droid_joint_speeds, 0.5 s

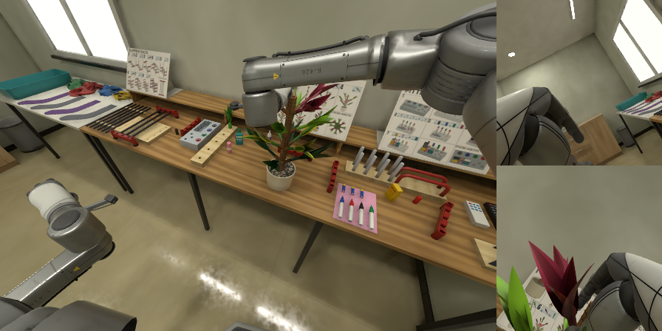R joints 108 25 -91 87 -147 88 -72, 750 57 427, 65 -10 -75, 73 -21 66, 14, tips 15 29 134, 17 72 136, 7 47 77, -11 44 69. L joints -29 50 1 130 -38 -89 97, 353 638 261, 34 64 -68, -15 -68 -72, 14, tips 15 -29 134, 17 -72 135, 7 -47 80, -11 -44 71. Torso joints 748. Base. Camera 135 21 711, 71 16 -69, 22 -98 0

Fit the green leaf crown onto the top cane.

[0.03, 0.07, 0.00, 0.11, 0.03, 0.04, 0.02, 0.87, 0.000, 0.000, 0.000, 0.000, 0.000, 0.000, 0.000, -0.001, 0.005, 0.000, -0.003, 0.003, 0.00, 0.00, 0.00, 0.00, 0.00, 0.00, 0.00, 0.86, 0.000, 0.000, 0.000, 0.000, 0.000, 0.000, 0.000, 0.000, 0.000, 0.000, 0.000, 0.000, 0.000, 0.000, 0.000, 0.000]
